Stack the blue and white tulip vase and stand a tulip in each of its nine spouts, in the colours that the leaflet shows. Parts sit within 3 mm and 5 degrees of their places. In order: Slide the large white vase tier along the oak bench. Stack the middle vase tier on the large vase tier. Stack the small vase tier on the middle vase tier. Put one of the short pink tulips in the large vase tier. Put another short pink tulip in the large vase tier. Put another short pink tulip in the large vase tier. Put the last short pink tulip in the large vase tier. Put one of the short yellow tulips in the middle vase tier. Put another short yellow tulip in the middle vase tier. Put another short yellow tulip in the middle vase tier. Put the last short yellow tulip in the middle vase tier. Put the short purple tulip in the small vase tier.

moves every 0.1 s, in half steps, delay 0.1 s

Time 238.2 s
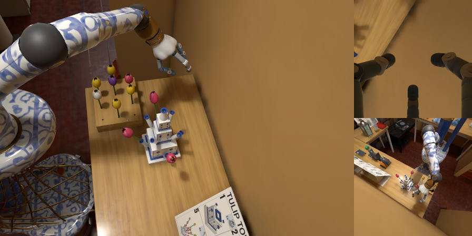C559 R519686419562579496576442529059t500462647i533519647m467519647e436610359

hold
hold
hold
R484504496505492503500
R466508491511486506500
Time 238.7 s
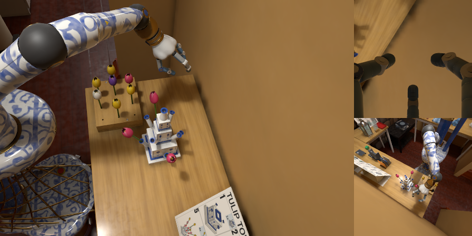C559 R518686419561579498576442530059t500462647i533519647m467519647e436609357

R450510487516480509500
R441514486519476511500
R438516484520474513500e478480427
R436518483520472513500e483490422
R436518483520472513500e486498422
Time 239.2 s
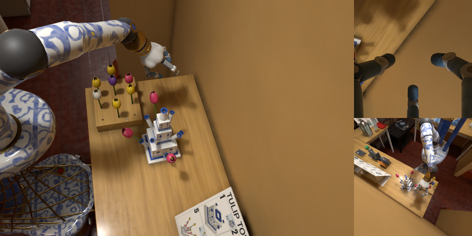C559 R503690417553582522573443536059t500462647i533519647m467519647e429603340

R436518483522472514500e489508419
R436518483522472514500e495522413
R436518483521472511500e502540405
R438520484521470511500e507560399
R437518486522470514500e510580398
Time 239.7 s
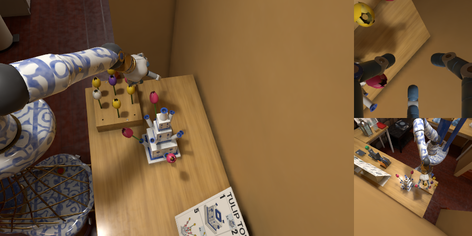C559 R485695413535580549569442544059t500462647i533519647m467519647e427609317

R437518486522472514500e510598398
R440520488521472511500e508608406
R448530499519474511500e511606433
R458540511516480509500e517592461
R475540516509488505500
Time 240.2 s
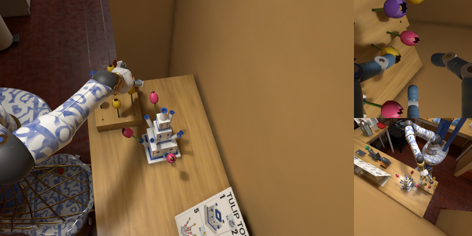C559 R469701411513571569563440550059t500462647i533519647m467519647e430634297

R490532518503494504500
R498518512
hold
hold
hold
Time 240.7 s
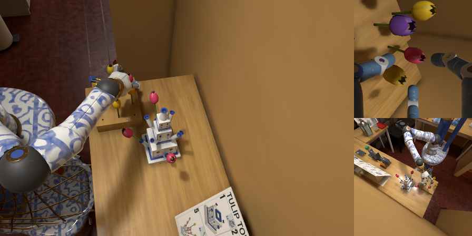C559 R467707414508570571562440551059t500462647i533519647m467519647e432638298

hold
R501512514t500505500i495498500m505497500
R504526530
R507532538501500498500t500505500i495498500
R505534537t500505500i495497500m505497500
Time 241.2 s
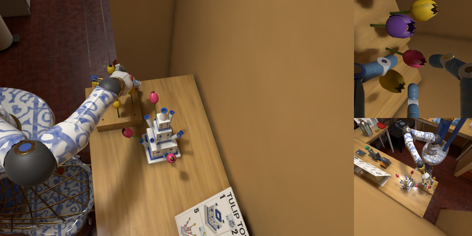C559 R468711420509569572562440551050t500467647i529517647m472516647e437638304

R503530531t500505500i496497500m505497500
R502524526t500505500i496497500m505497500
R501514514t500505500i495497500m505497500
Rt500505500i495497500m505497500
Rt500505500i495497500m505497500
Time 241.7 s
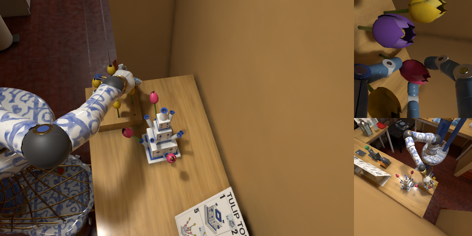C559 R469717426509569572562440550035t500475647i523513647m478513647e441637312

Rt500505500i499500500m501500500
Rt500503499i496498498m504498498
Rt500504498i493496497m507496497
Rt500503498
R500496500
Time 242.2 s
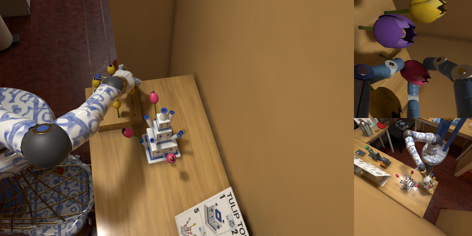C559 R469717426509569572562440550032t500476647i521512647m479512647e441637312

R500478500
R500458500
R500438500e485490481
R505428498499502502500
R524434493498510504500
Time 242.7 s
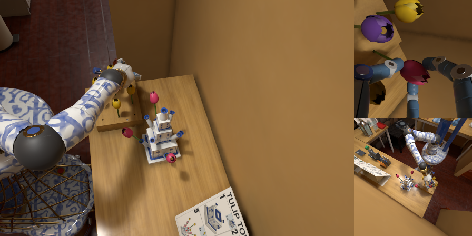C559 R469704425509570571562440550032t500476646i521512647m479511647e438633308

R548446487495518504500
R566464484492524507500
R579480480491530509500
R584486480492534507500e503474529
R585486478490534506500
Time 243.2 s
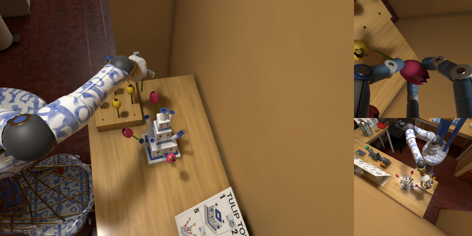C559 R487695420521575563577448537032t500476646i521512647m479511647e436625313

R585486478489534508500
R585486478489534508500
R584486475490534506500i494499498
R582486472490534506500e509490541
R577486467489534508500e510496540
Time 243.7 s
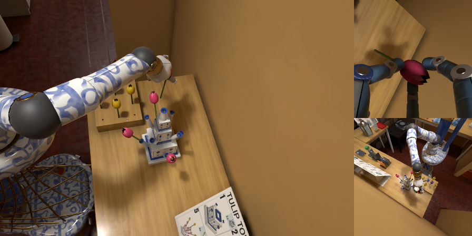C559 R511691413531582547589458515032t500476646i521512647m479511647e439621323

R574486461487534507500e510496540
R569486453487534507500e508496536
R563488448489534508500e508500532
R559488439489534508500i494498498m507498498e507502529
R556488435488534505500e508504527
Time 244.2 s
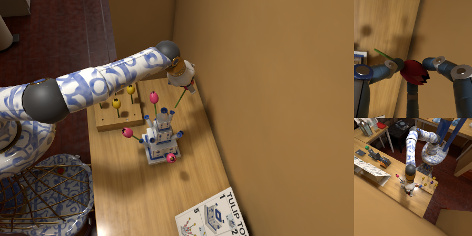C559 R529688398535589528594466489032t500476646i521512647m479511647e442622332

R553488431487534507500e510508528
R550490429489534508500e515516531
R541502438490530506500e513520526
R526516448491524504500
R509526466494514503500
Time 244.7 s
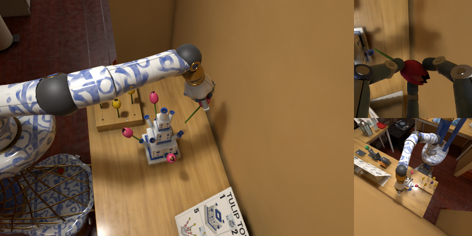C559 R540687380534593511589471466032t500477646i521512647m479512647e446626338

R497530485497506501500
R494518494498502499500m508498497
hold
hold
hold
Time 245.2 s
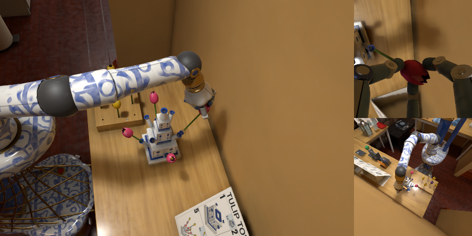C559 R540691378534594508589471464031t500477646i521512647m479512647e445627337

R493514501497500501500m507498497
R488526500496498500500
R487526500
R488522498
R490524497499500502500
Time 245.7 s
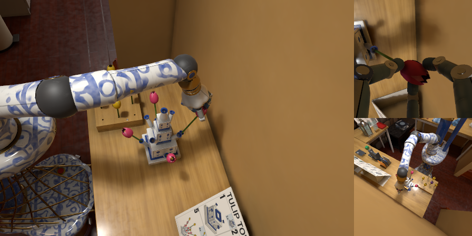C559 R537697378534594507589470465031t500477646i521512647m479512647e445626336

R492526498
R492530498498500504500
R490534497500500504500
R491534500500500504500
R492528498498500504500e508516498
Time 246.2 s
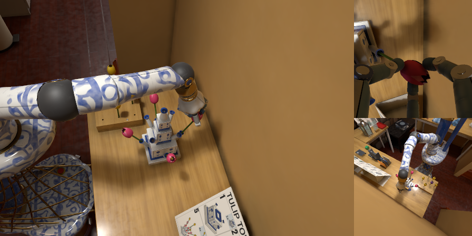C559 R535706378531595506590473465031t500477646i521512647m479512647e446628336

R496516498498500504500
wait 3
R498502499t500501500i497498499m503499499
R498500499t500499500i500499500m500499500
R498500499i501500500m499500500
R498498499t500498500i501501500m499501500
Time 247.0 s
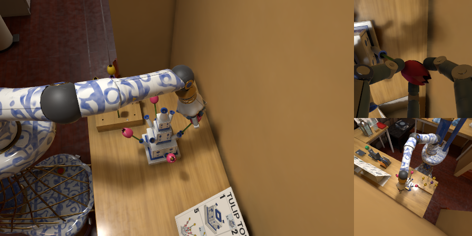C559 R534707377530595505590474465034t500477646i523513647m479513647e447630335

R494482499t500497500i502501500m498501500
R486462501t500497500i502502500m497501500
R469450511499502497500t500491500i507504500m493504500
R455446528500504496500t500488501i509505500m490505500
R441458550499506493500
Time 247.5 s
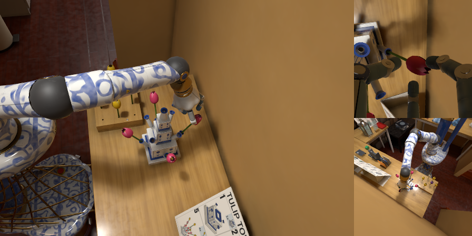C559 R528698380532595504589471464049t500468646i529517647m473517647e441620335

R430474569499508490500e464438524
R425482575498510487500t500498500e464444533
R425484575500510488500
R425482575500508488500
R425482575499508490500
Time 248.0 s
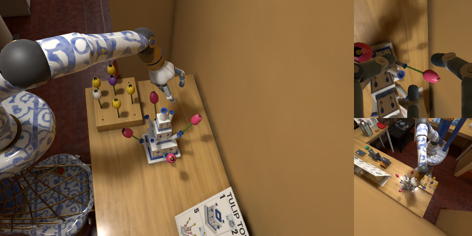C559 R508692401543590500582461458060t500462647i533519647m467519647e431604345

R425484575497510489500
R425484575498510487500e469474556
R423486574500510488500
R422490569499510490500
R414500565498510487500
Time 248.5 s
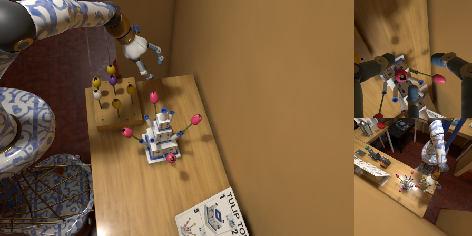C559 R487688421553585494572451451060t500462647i533519647m467519647e422596361

R410508556498510487500
R404518546498508487500e480502553
R402528538498510487500
R402534533498510487500
R401536531497510489500
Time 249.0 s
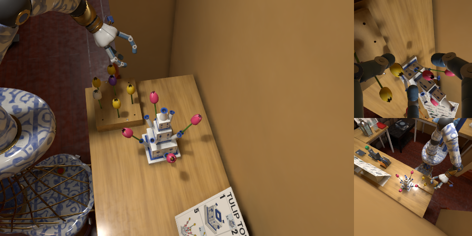C559 R461694434563577487560441446060t500462647i533519647m467519647e416597378

R401538528497510489500
R407538524500508488500
R426544519499508490500e492538564
R449550513497506494500e465526568
R480546507497504496500e433504559
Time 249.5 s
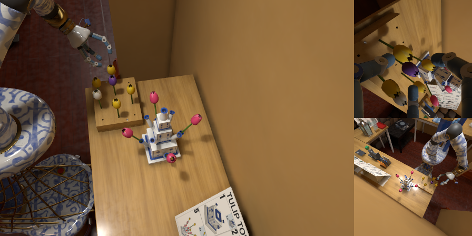C559 R440706440568570480550435443060t500462647i533519647m467519647e410604397

R501534498501502498500e438496539
R509518496e465496518
hold
hold
R500500500
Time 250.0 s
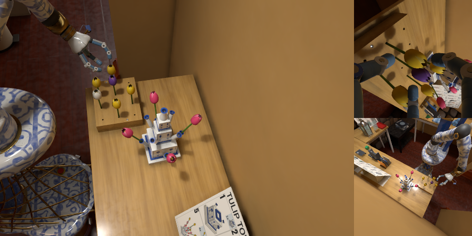C559 R440711440569570480549435442060t500462647i533519647m467519647e401604403

Rt500502500i498499500m502499500
R510506499t500506500i495497500m504497500
R521514495m504497500e496504507
R527520492t500506500i495497500m504497500e489506512
R527522492t500506500i495497500m505498500e488508514
R524522493t500506500i495497500m505498500e488508514
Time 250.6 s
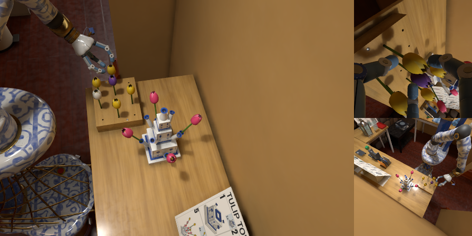C559 R445714439569570480549435442048t500469647i528516647m472516647e400605405

R517518493t500506500i495497500m505498500e488508514
R509510496t500506500i495497500m504497500e491504509
Rt500505500i495497500m504497500e496500503
Rt500506500i495497500m504497500
Rt500500499i499499499m505497500
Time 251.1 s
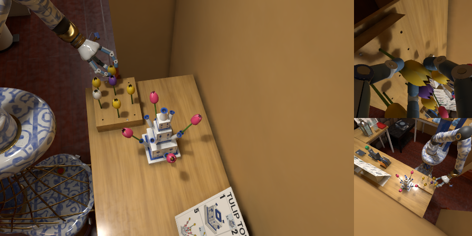C559 R448718438569570480549435442033t500477647i522513648m478513647e398606407

Rt500504498i494497497m504498498
Rt500506497i492495496m506497497
Rt500505499i494497498m503498498
R500498500m504498498
R500482500
